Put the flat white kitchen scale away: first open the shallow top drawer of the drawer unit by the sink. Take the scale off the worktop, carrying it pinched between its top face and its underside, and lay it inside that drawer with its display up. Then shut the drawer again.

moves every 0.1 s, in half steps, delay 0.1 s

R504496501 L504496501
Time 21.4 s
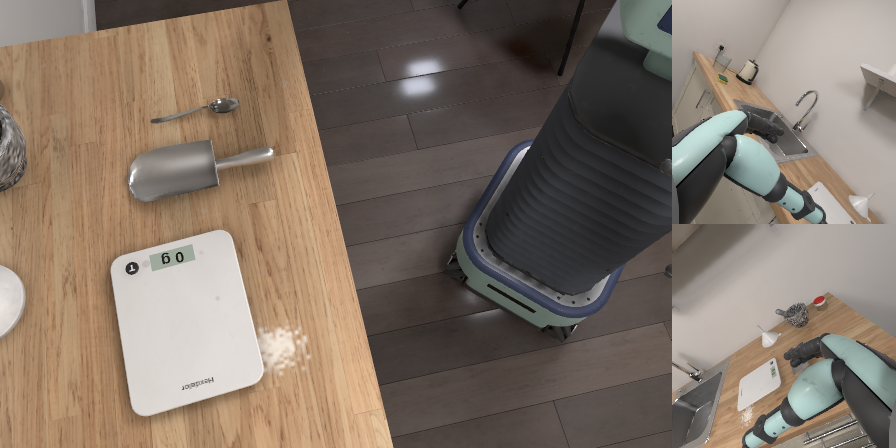C568 R515620376488528405406528520080t513490603i518589604m503590605e535644472 L580623302402515513513499599081t513510603i518411604m503411605e657681300

R504498501
R500504498504498501500
R497512495508496502500e497506495
R494522492512494503500e494514490
R490532489516492502500e491520485
R487544485522488501500e490522483
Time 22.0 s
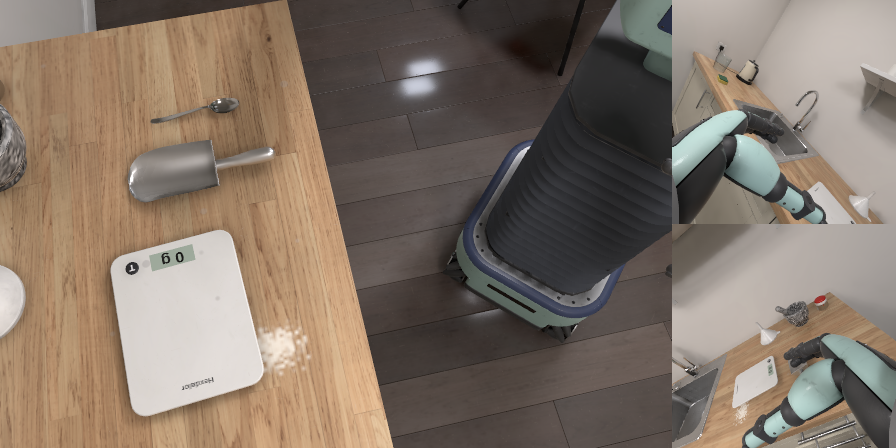C568 R514624375490533406405526519080t513490603i518589604m503590605e534646471 L580623302402515513513499599081t513510603i518411604m503411605e657681300

R489556479528484505500e487524476
R492566473532480506500e485528476
R496576468536474505500e483532469
R501586461539468508500e482534463
R511594457541460508500e482536456
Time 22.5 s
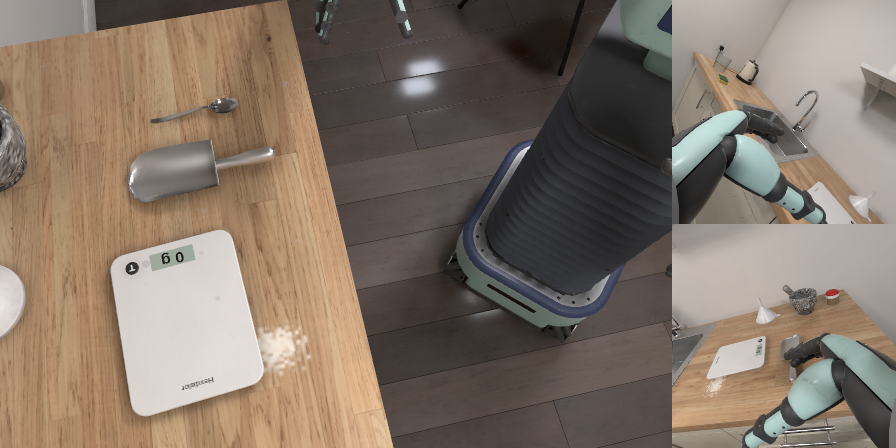C568 R511642368504557418402518508080t513490603i518589604m503590605e530653465 L580623302402515513513499599081t513510603i518411604m503411605e657681300

R520602453545452511500e481536450 L504498501
R529606449546446513500e479536443
R541608450548440516500e480532437
R551610451550432516500e480530429
R559608455551424521500
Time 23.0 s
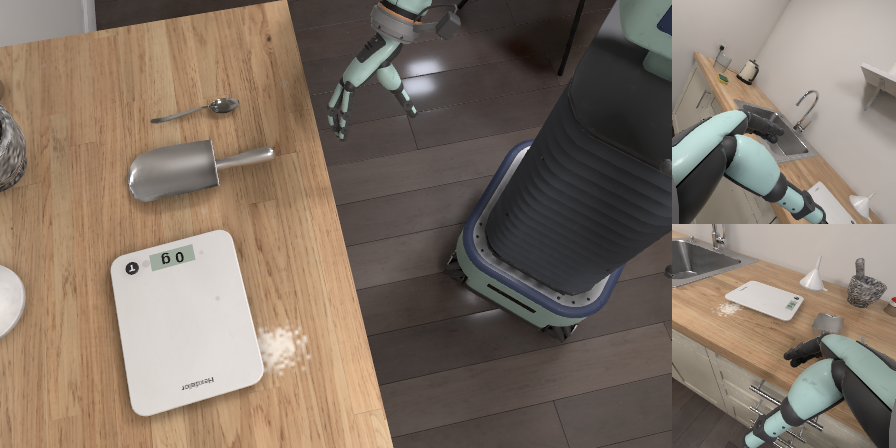C568 R517673356525587458406512468080t513490603i518589604m503590605e525663450 L580623302402515513512499599081t513510603i518411604m503411605e657681300

R563606460550418523500
R566600467550414525500e485514418
R563594477549410527500e487504419
R557586487549408528500e491498420
R547578495549408528500e493494420
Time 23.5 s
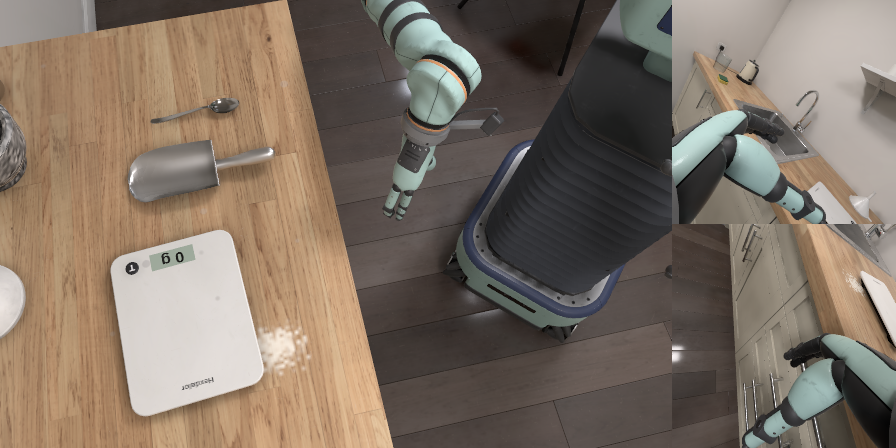C568 R533703348511597522451525416080t513490603i518589604m503590605e521667428 L580623302402515513512499599081t513510603i518411604m503411605e657681300

R534568502549410528500e495488420
R521558507549410528500e498482425
R508548510548414530500e499478430
R495536513548422530500e502474435
R482526514548428530500e502474441
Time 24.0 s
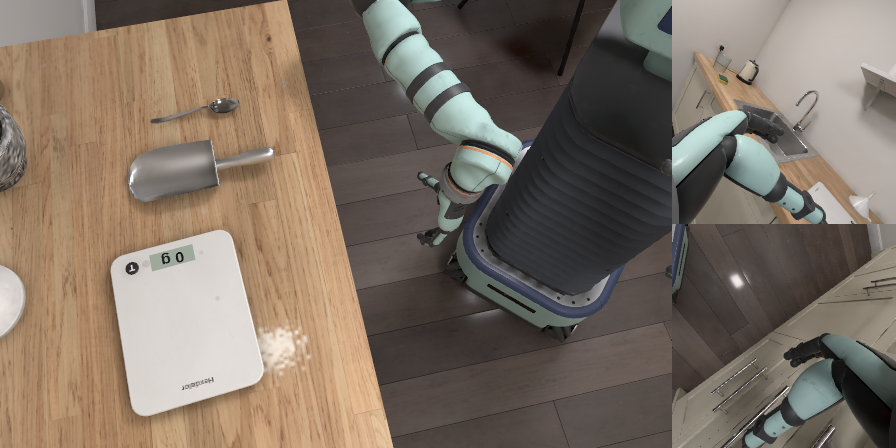C568 R539722349450572548514562423080t513490603i518589604m503590605e520663408 L580623302402515513513499599081t513510603i518411604m503411605e657681300

R474518512545434528500e505472448
R470510511543442525500e505472454
R467500510539450524500e506472460
R469498509535458523500e507476465
R470494505530466520500e505480470
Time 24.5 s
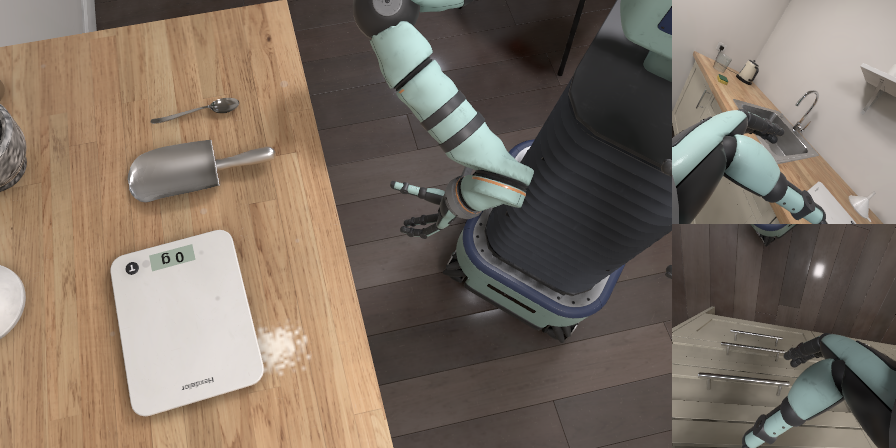C568 R529725351411535528527592471080t513490603i518589604m503590605e521655394 L580623302402515513513499599081t513510603i518411604m503411605e657681300

R475492502525474514500e504482476
R481492503520482511500e504488483
R489492501512488509500e502492490
R496494501e501498494
hold
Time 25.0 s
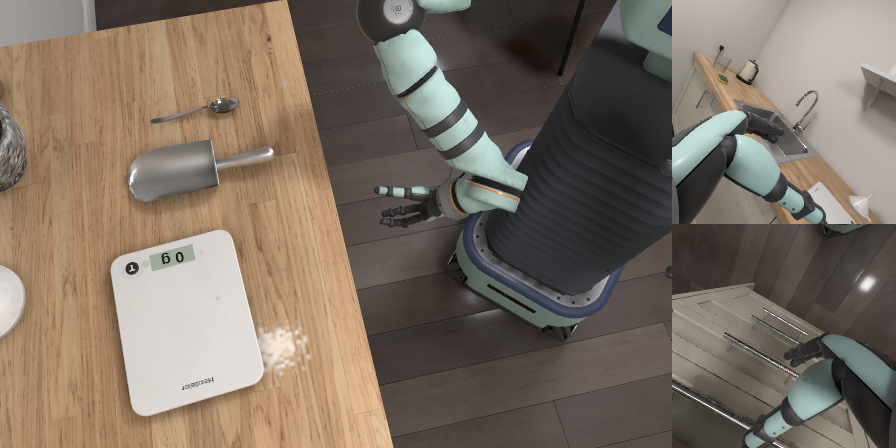C568 R522724352402518511518598498080t513490603i518589604m503590605e522651389 L580623302402515513513499599081t513510603i518411604m503411605e657681300

R502496500500500500500
hold
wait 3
R505494503
hold
hold
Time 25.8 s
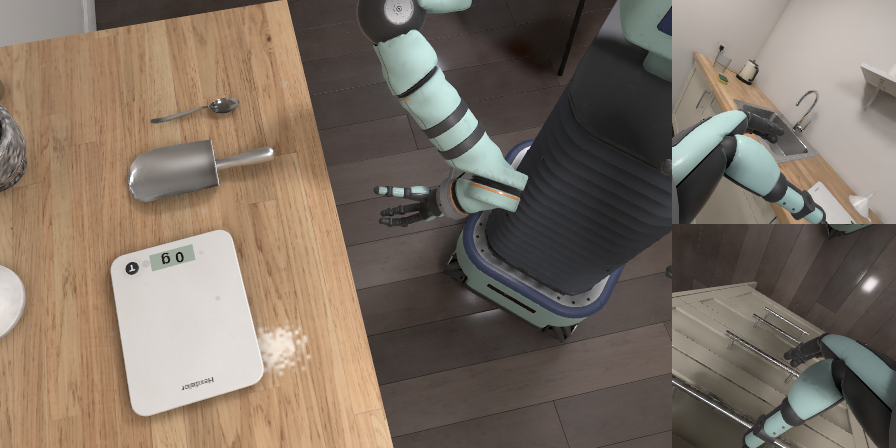C568 R522724352402517511517598498080t513490603i518589604m503590605e521650388 L580623302402515513513499599081t513510603i518411604m503411605e657681300

hold
R481496503t500505501i500495501m500495500 L509496482
R457496506 L516496461
R447496505t500504501i500495501m500495500 L519498447
R445496507t500506500i500495500m500495500 L521498441
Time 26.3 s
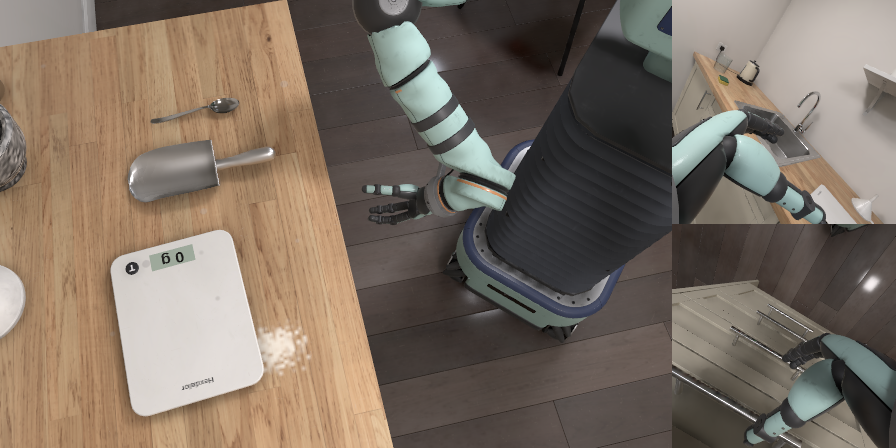C568 R516723353402517511517598498078t513494604i518584605m503586605e520650391 L582623296402515513513498599081t513510603i518411604m503411605e660681299

R447496507t500506500i500495500m500495500 L521496441e546496480
R453496507i500496500m500495500 L523496440e544494480
R464496505t500505500i500496500m500495500 L523496440
R470498505t500505500i500496500m500495500 L521498439
R474496504t500506500i500496500m500495500 L521498439
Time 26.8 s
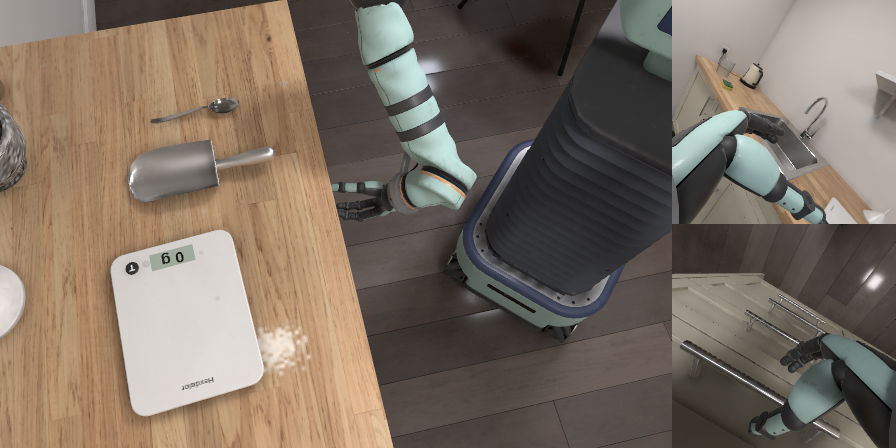C568 R503723354402517511517598498064t513501604i518578605m504578605e518648398 L587623279402515513513498599081t513510603i518411604m503411605e671680293

R476496504t500505500i500496500m500495500 L523498440
R478496505t500505500i500496500m500495500 L523496442
R481496503t500505500i500496500m500495500 L521496441
R489496501t500505500i500496500m500495500 L521496439
Rt500504500i500495500m500495500 L521498441
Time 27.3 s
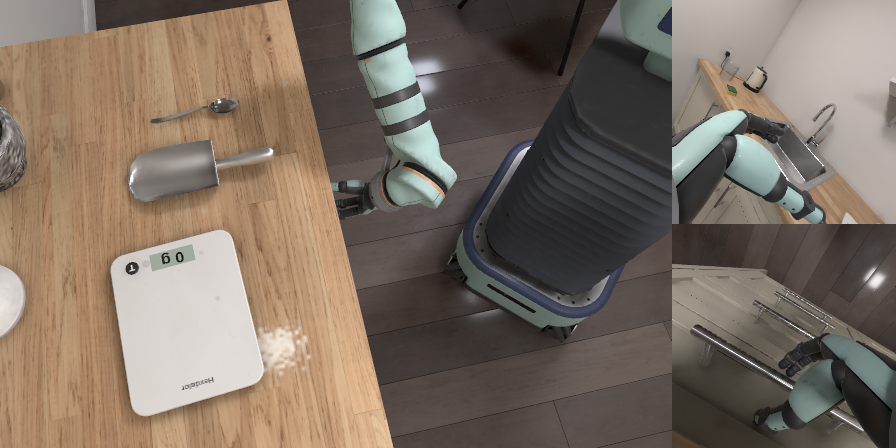C568 R496723355402517511517598498050t513509604i518572605m504571605e517647401 L592623262402515513513498599081t513510603i518411604m503411605e679678290

Rt500504500i500495500m500495500 L518498451
Rt500504500i500495500m500495500 L515496465
R501498502t500504500i500495500m500495500 L508496483
Rt500504500i500495500m500495500 L503496497
Rt500504500i500495500m500495500
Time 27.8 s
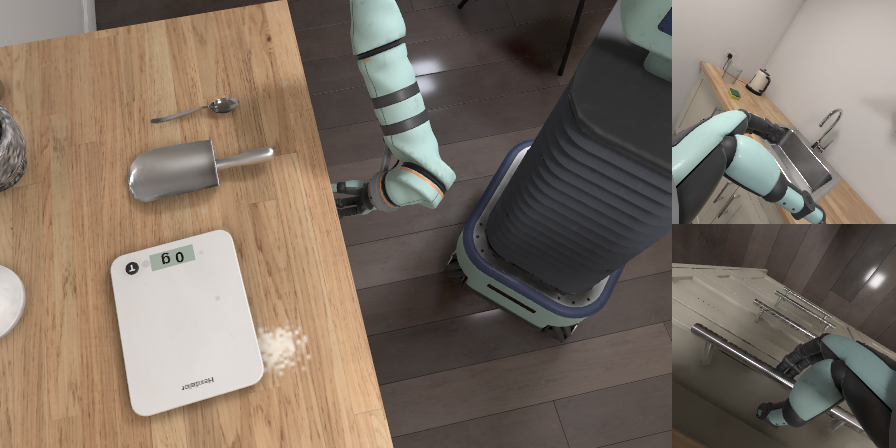C568 R496723355402517511517598498037t513514604i518564605m504564605e517647401 L596623251402515513513498599081t513510603i518411604m503411605e682676288

Rt500504500i500494500m500495500
Rt500504500i500495500m500495500
Rt500504500i500494500m500495500
Rt500504500i500494500m500495500
Rt500504500i500494500m500495500
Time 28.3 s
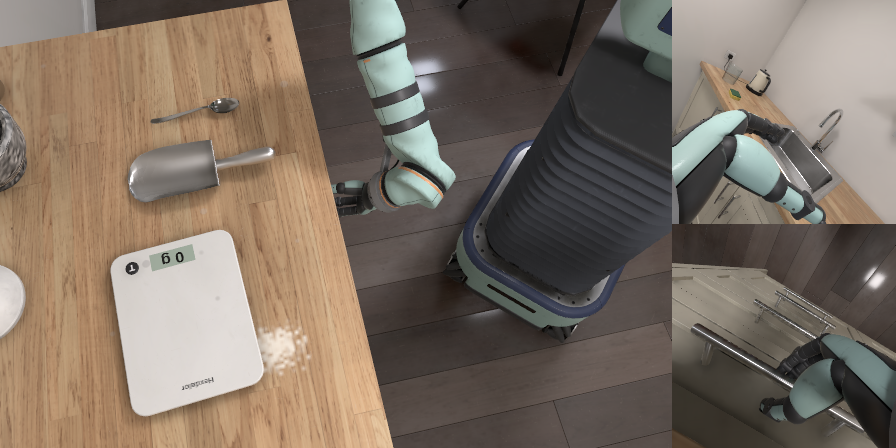C568 R496723355402517511517598498024t513520605i518556606m504556605e517647401 L596623251402515513513498599081t513510603i518411604m503411605e682676288

Rt500504500i500494500m500495500
Rt500505500i500494500m500495500
Rt500505500i500494500m500495500
Rt500505500i500494500m500495500
Rt500505500i500494500m500495500
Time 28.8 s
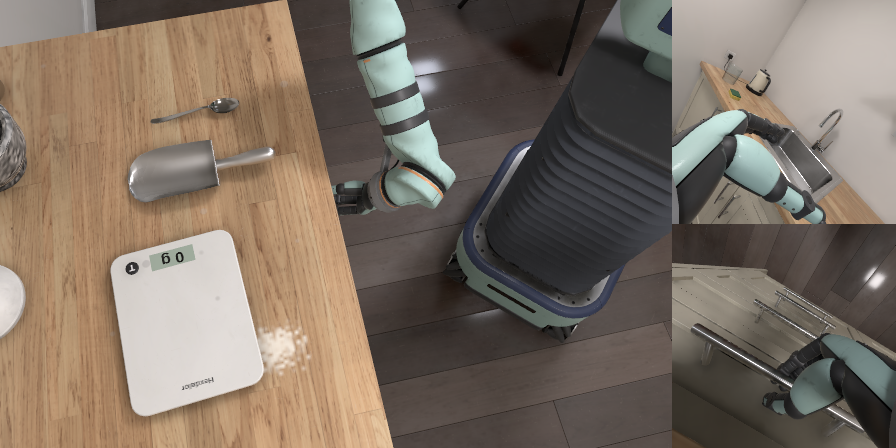C568 R496723355402517511517598498010t513526605i518548606m504549605e517647401 L596623251402515513513498599081t513510603i518411604m503411605e682676288

Rt500505500i500498499m500495500
Rt500505500i500498499m500495500
Rt499505500i500497498
Rt499505500i500497498
Ri500495498
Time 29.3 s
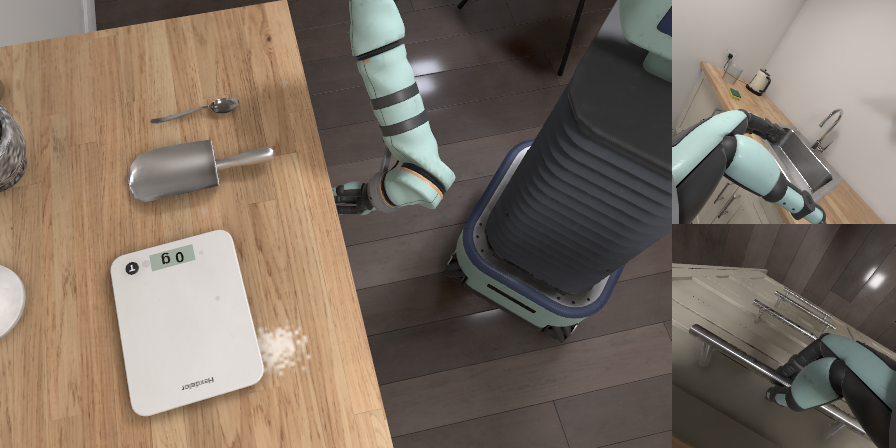C568 R496724355402517511517598498001t513533605i518549607m504542606e517647401 L595623251402515513513498599081t513510603i518411604m503411605e682676288

Rt501510496i499484495m500496498 L505496503
Rt503523488i497475489m500492495 L507494504
Rt506534476i496466481m501487491 L507494504
Rt506534475i495467480m501488492
Rt505532477
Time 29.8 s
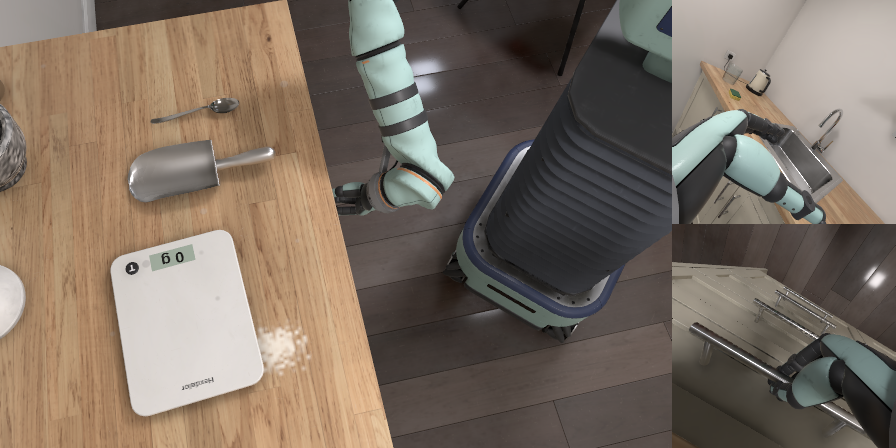C568 R495724355402517511517599498000t513539602i519545606m504536601e517647401 L596623252402515513513498599081t513510603i518411604m503411605e683676288

Rm501494496
R512492503
R527492507
R545494509
R571494513
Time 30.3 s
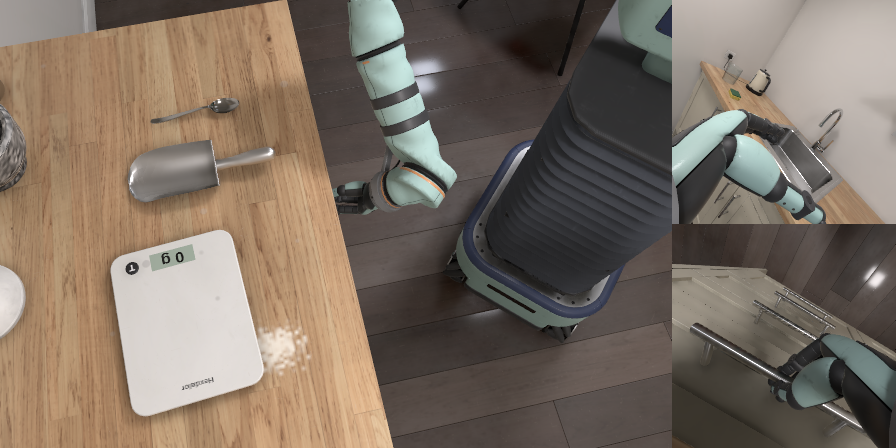C568 R497724355402517511517599498000t513539602i518544606m504535601e517647401 L595623252402516513513498599081t513510603i518411604m503411605e683676288

R590494518
R596494520
R594494519
R594494519
R594494519t506530479
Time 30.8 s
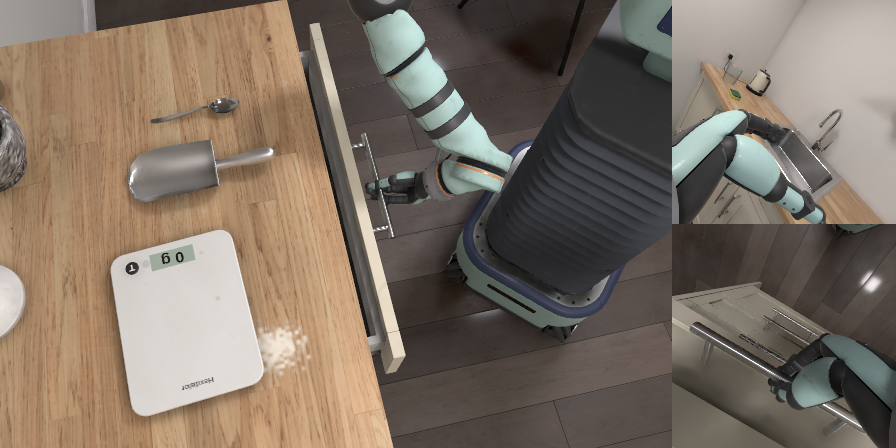C568 R520724360402517511517599498000t513539602i518544606m504535601e518650397 L596623252402515513513498599081t513510603i518411604m503411605e683676288

R594494519
R596494520
R596494520
R596494520
R592494519
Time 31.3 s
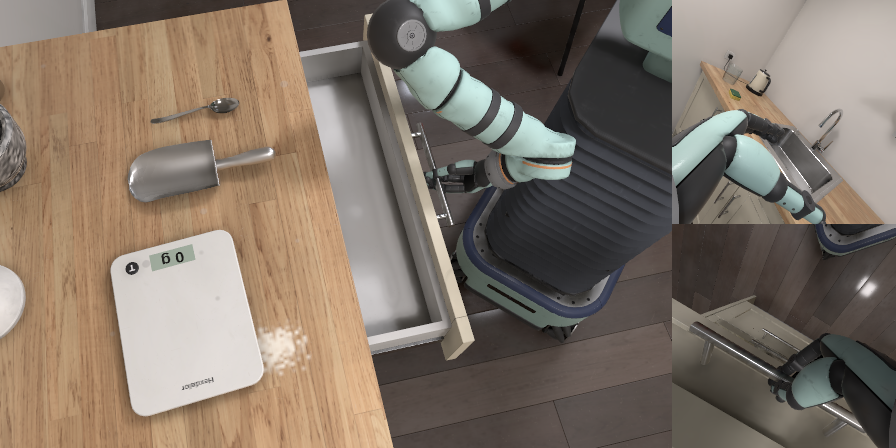C568 R544724365402517511517599498000t513539602i518544606m504535601e525654382 L596623252402515513513498599081t513510603i518411604m503411605e683676288

R583494516
R565494512
R545494509
R523494506
hold
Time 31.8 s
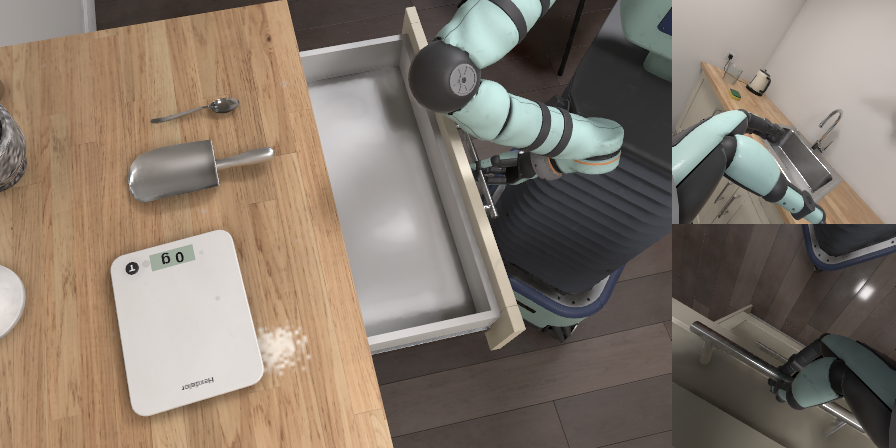C568 R561724368402517511517599498000t513540602i518544606m504535601e538655366 L596623252402515513513498599081t513510603i518411604m503411605e683676288

hold
Rt503522487i497477488m501495497
Rt501507497i499493497m500499499
Rt500499500i500501500m500501500
Rt500499500m500502500
Rt500498500i500500499m500502500
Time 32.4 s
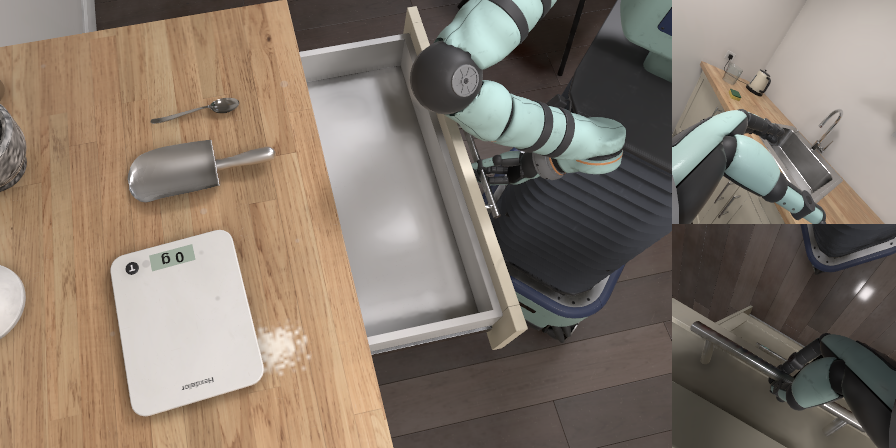C568 R561724368402517511517599498000t513539602i519547606m503536601e538655366 L596623252402515513513499599081t513510603i518411604m503411605e683676288

Rt500497500i500500499m500502500
Rt499492501i500505499m499510501
Rt499484502i500512499m499517502
Rt499479502i499516499m499524503
Rt499477502i499517500m500519503
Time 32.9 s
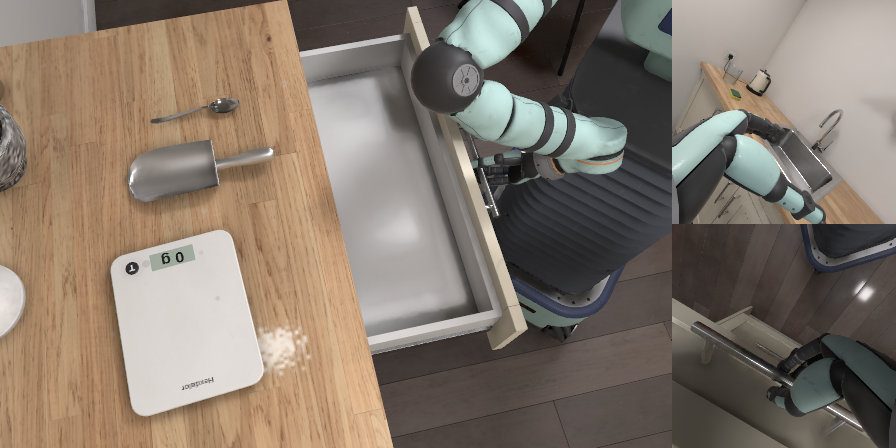C568 R561723368402517511517599498009t513529603i519554605m503548602e538655365 L596623251402515513513498599081t513510603i518411604m503411605e683676288

Rt500478501i499517500m501522502
Rt500483500i500513500m501517501
Rt500491500i500508500
Rt500496500
hold
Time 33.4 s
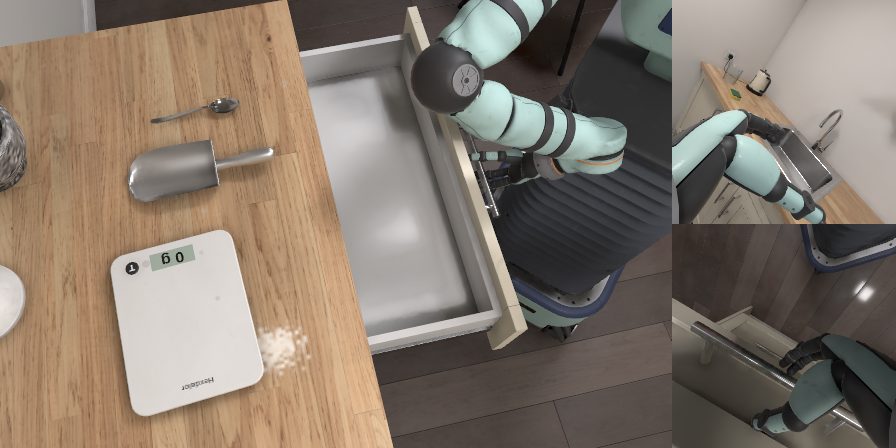C568 R561723368402517511517598498058t513504604i518575605m503575605e538655365 L596623251402515513513498599081t513510603i518411604m503411605e683676288

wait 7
R506498501
R523496499499500498500
R540494496499500496500
R552490490499500494500
R552480482499500494500
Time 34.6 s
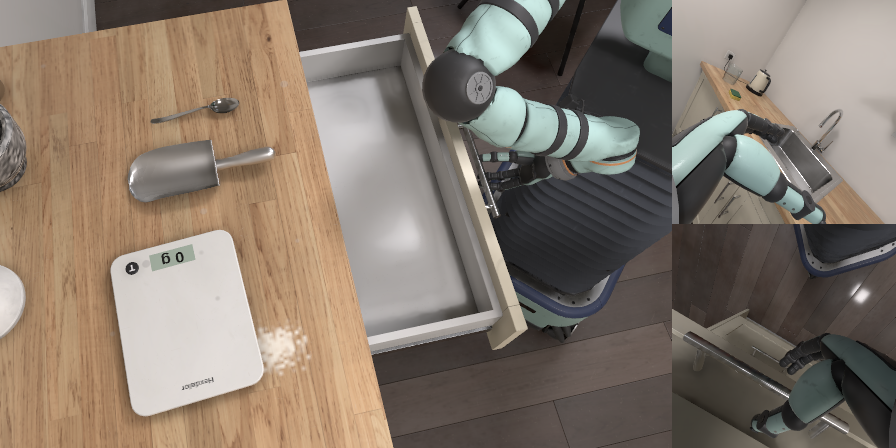C568 R567723367403519511519598498060t513503605i518575605m503576605e542655362 L596623252402515513513498599081t513510603i518411604m503411605e683676288

R534452463498500491500e508468485
R513428448499500487500e484450500
R502420443499500487500e478440505
R500418440499500487500e482440506
R503416439499500489500e484442508
